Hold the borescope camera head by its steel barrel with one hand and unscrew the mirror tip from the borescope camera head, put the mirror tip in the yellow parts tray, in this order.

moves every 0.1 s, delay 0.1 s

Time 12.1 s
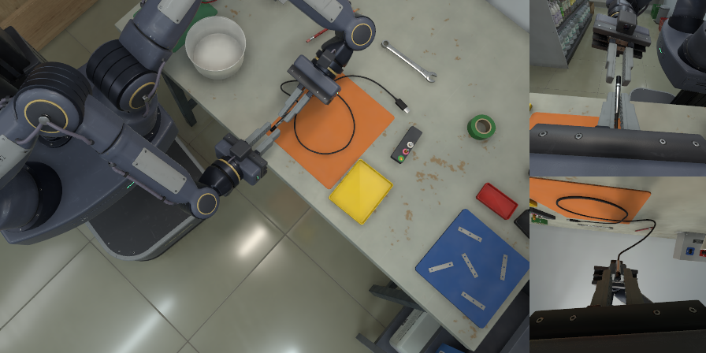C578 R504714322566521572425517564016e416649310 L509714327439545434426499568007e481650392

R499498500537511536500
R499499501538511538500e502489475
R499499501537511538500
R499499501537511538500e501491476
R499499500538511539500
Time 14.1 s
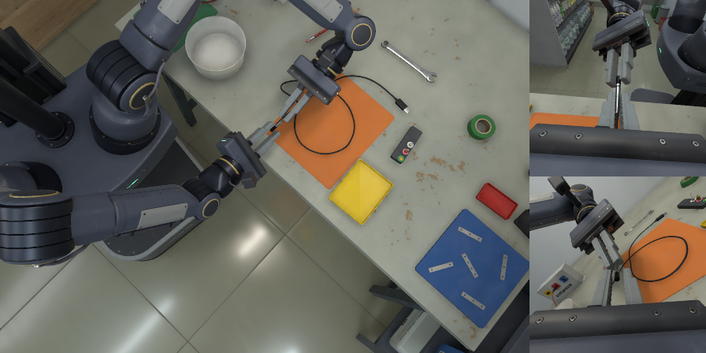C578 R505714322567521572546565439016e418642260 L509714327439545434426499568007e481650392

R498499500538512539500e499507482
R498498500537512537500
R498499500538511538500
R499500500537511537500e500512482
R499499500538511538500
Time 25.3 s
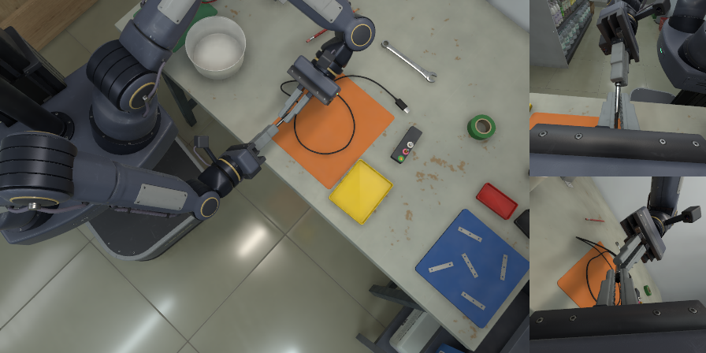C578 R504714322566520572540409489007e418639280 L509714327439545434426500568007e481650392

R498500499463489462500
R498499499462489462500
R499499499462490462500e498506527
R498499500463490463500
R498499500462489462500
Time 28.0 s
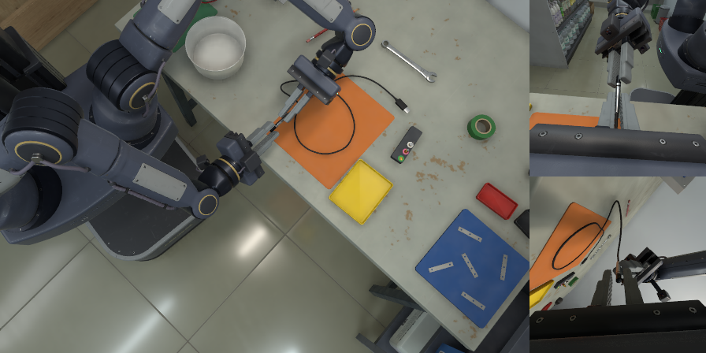C578 R504714322567521572464425555016e417642295 L509714327439545434426499568007e481650392

R499499500538511538500e501496477
R499499500537511538500
R499499501537511538500
R499499500537511537500e501499478
R498500500537511537500
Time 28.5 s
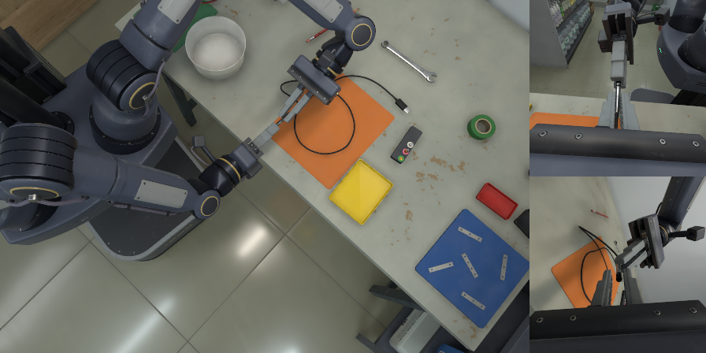C578 R504714322566521572538408491016e418639281 L509714327439545434426499568007e481650392

R498499500538511538500
R498499500537511537500e500502480
R499499500538512538500
R499499500537511538500
R499499499537511537500e500504480
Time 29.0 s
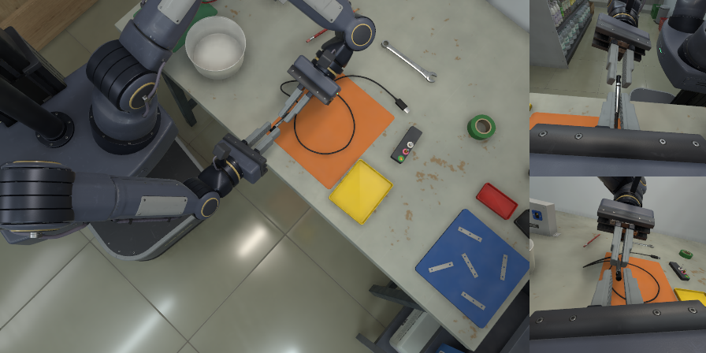C578 R504714322567520572574481436016e418640270 L509714327439545434427499568007e481650392

R499499500538511538500
R498500501537511538500
R498499500537511538500e499506482
R498499500537511537500
R499499500537511537500
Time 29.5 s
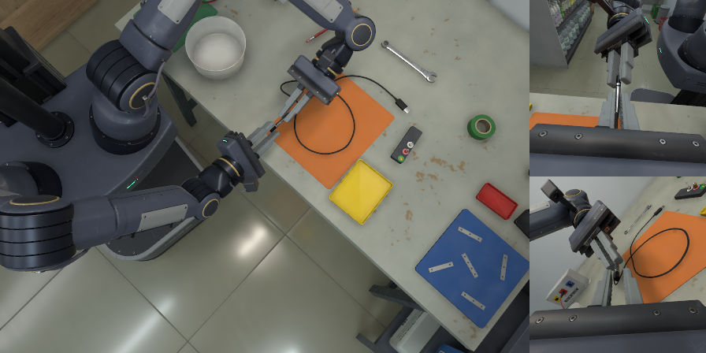C578 R504714322567521572538573444016e418642258 L509714327439545434426499568007e481650392

R499499499537511538500e500509482
R499499500537511538500
R498499501537511537500
R498500500537511538500
R498499500537511538500e499513483
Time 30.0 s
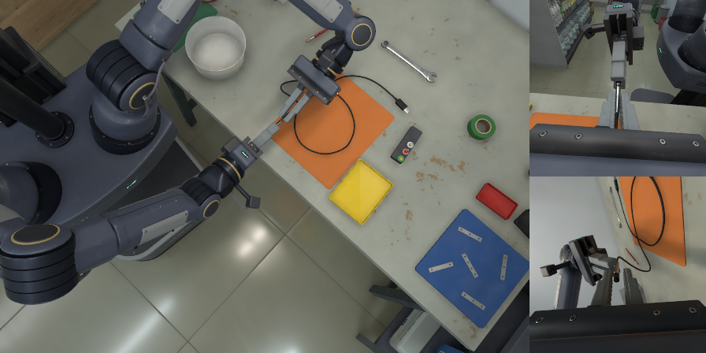C578 R504714322566521572465593506016e418648247 L509714327439545434427499568007e481650392

R499499500529509529500
R498499501514504514500
R499499500503501504500
hold
R499499500500500499484
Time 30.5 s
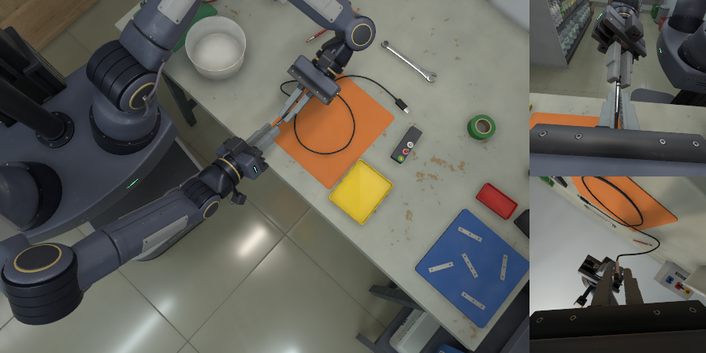C578 R504714322566521572433561543016e418652242 L509714327439545434427499568007e481650392

R498499500
hold
hold
hold
hold
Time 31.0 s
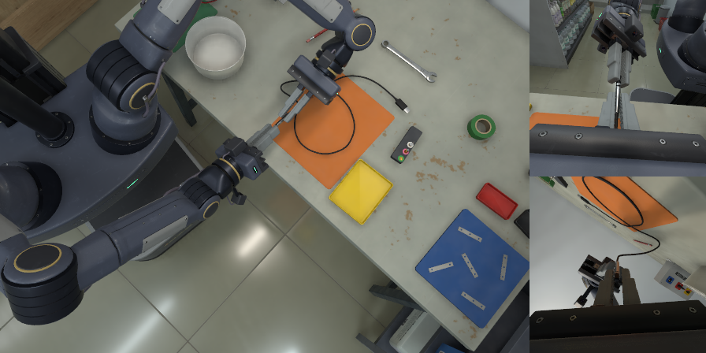C578 R504714322567521572434561543008e418652241 L509714327439545435427499568007e481650392

hold
hold
R498499501492497492500
R498499501476493476500
R498499501465489465500
R498500501462488462500e503487522
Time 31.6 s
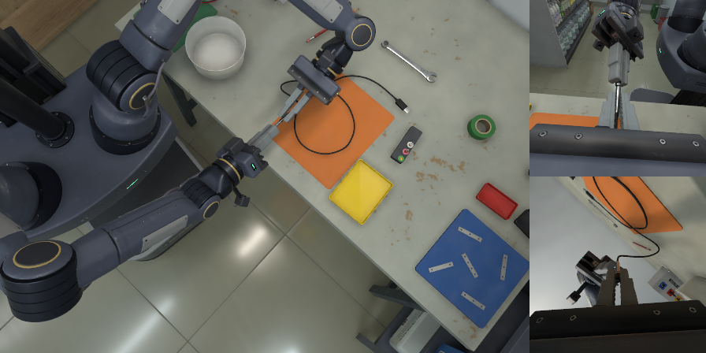C578 R504714322567521572444577530007e418650244 L509714327439545435427499568007e481650392

R498500500463489462500
R498500500463489462500
R498500500462488462500e501490521
R498500501462488463500
R498500501462489462500
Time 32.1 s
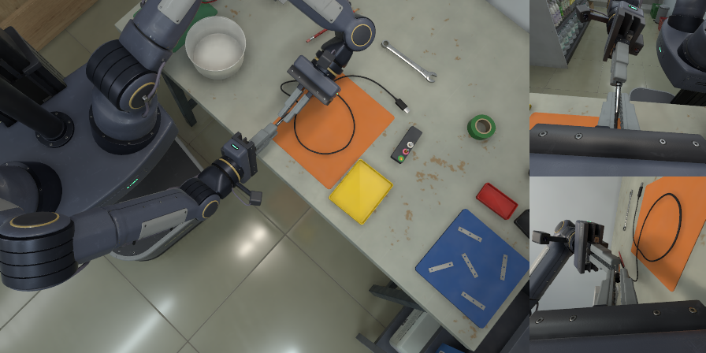C578 R504714322567520572514591461007e418644254 L509714327439545435427499568007e481650392

R498500500462489461500e501493522
R498500500461488462500
R498500500461488462500
R498500500462489462500e501496522
R498501500463489462500
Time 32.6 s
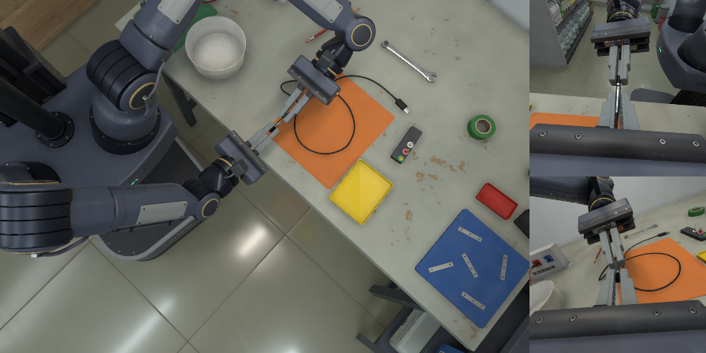C578 R504713322566521572570515431007e418640265 L509714327439545435427499568007e481650392

R498501500462489463500e501498523
R498500499462489462500
R498500500462488462500e501500524
R498500499462488462500
R498500500462489462500e500501525
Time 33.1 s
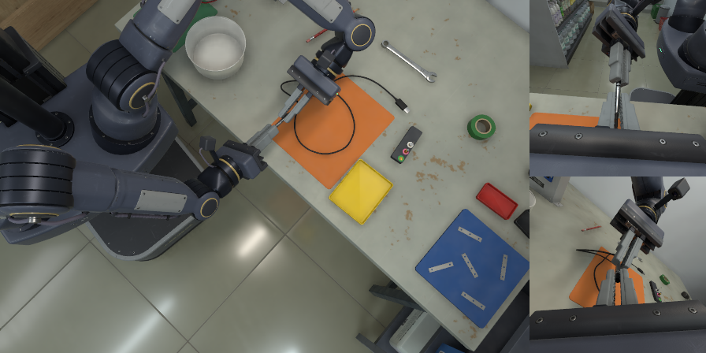C578 R504714322566520572558425468007e418639277 L509714327439545435427499568007e481650392

R498500499462489462500
R498500500462489462500
R498500499461489462500e499505526
R498499500462489462500
R498499500462489462500e499508527
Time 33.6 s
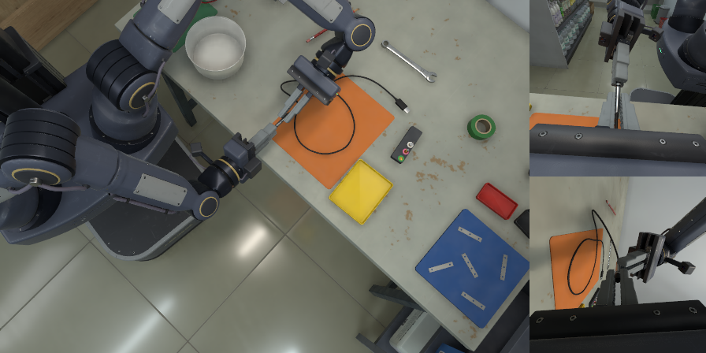C578 R504714322566520572489408537007e417640290 L509714327439545434427499568007e481650392

R498499500462489462500
R498499500463489463500e499510526
R498499499462488462500
R498500500462488462500e499515526
R498500500471492471500
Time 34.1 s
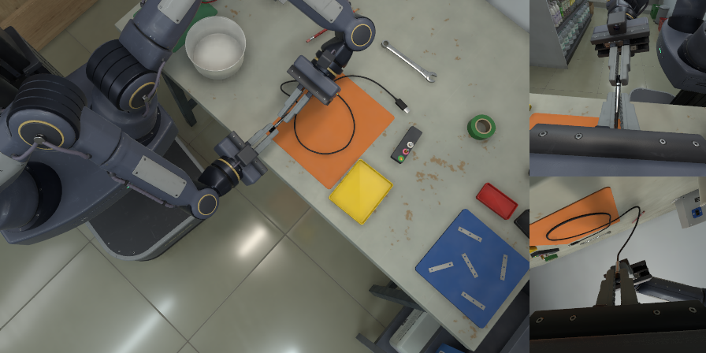C578 R504714322566521572430481569007e416645304 L509714327439545435427499568007e481650392

R498499500486496485500
hold
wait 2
R498500500500500501510
R498500500500500501509
hold
